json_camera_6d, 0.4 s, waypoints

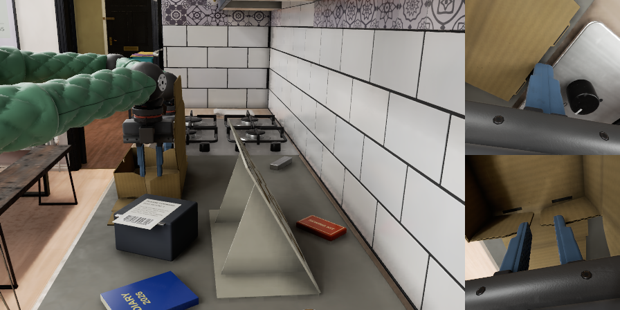R -191 37 1047, 0 96 28, 100 -2 5, 28. L -208 -12 1431, -1 96 28, -42 -26 87, 0. Base. Camera 414, 1 -96 -28
{"right": {"position": [-0.191, 0.037, 1.047], "rotation": [-0.050, -0.277, 0.960, 0.999, -0.017, 0.047], "gripper": 0.028}, "left": {"position": [-0.208, -0.012, 1.431], "rotation": [-0.910, 0.105, -0.402, -0.415, -0.258, 0.872], "gripper": 0.000}, "base": [0.000, 0.000, 0.000]}

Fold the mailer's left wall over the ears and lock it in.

{"right": {"position": [-0.194, 0.046, 1.050], "rotation": [-0.053, -0.281, 0.958, 0.998, 0.002, 0.056], "gripper": 0.028}, "left": {"position": [-0.208, -0.031, 1.419], "rotation": [-0.909, 0.082, -0.408, -0.416, -0.197, 0.888], "gripper": 0.000}, "base": [0.000, 0.000, 0.000]}
